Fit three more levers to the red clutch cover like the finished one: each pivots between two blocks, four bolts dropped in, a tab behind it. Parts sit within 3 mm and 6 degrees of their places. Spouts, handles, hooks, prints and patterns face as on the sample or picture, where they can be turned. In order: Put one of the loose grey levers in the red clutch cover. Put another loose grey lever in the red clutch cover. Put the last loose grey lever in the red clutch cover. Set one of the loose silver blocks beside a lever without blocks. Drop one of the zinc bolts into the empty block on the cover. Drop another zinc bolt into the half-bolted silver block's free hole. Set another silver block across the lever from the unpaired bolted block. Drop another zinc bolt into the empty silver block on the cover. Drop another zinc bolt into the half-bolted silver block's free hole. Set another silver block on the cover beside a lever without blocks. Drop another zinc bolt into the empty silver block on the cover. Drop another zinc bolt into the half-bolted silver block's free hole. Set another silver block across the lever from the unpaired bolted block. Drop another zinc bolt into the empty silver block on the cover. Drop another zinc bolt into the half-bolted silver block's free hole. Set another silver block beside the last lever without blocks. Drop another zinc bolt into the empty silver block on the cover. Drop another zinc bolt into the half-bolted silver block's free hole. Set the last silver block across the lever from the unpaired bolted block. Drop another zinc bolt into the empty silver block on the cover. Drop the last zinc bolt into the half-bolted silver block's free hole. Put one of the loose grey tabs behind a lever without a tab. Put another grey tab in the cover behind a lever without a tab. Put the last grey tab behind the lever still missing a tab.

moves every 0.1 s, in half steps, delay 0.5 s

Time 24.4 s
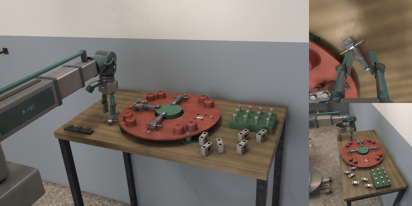C523 R438648579493599490419500559036e430591562

R500500500
hold
hold
R501506498
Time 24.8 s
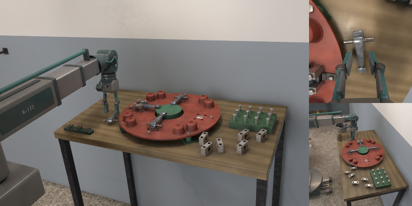C523 R440648580496599484403500523036e431592567

R499512497
R500524496
R499534495
R499534495
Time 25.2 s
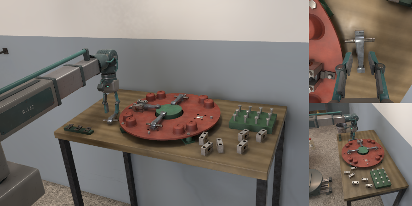C523 R440648581497599484402500519036e431592567

R499528495
R500516496
hold
R500504500
